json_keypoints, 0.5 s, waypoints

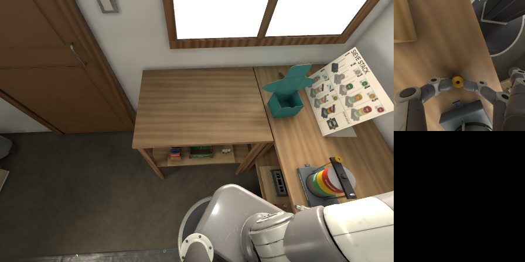R 264 -283 22, 0 0 -100, -6 100 0, 20, tips 0 -26 158, 30 112 166, 0 18 160, -30 117 164. Base. Camera -4 189 874, 41 24 -88, 51 -86 0
{"arm": {"points": [264.0, -283.1, 141.9, 265.6, -303.5, 22.0, 263.0, -263.4, 21.9], "thumb": [0.0, -25.7, 157.8], "index": [30.3, 112.5, 166.3], "middle": [0.0, 17.8, 159.7], "ring": [-30.3, 117.2, 163.5]}, "base": [0.0, 0.0, 0.000]}

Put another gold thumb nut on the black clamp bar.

{"arm": {"points": [264.5, -283.4, 162.5, 265.6, -296.2, 42.5, 264.0, -271.3, 42.5], "thumb": [0.0, -18.6, 155.1], "index": [30.3, 101.3, 172.7], "middle": [0.0, 7.7, 155.2], "ring": [-30.3, 108.4, 169.6]}, "base": [-0.1, 0.0, 0.000]}
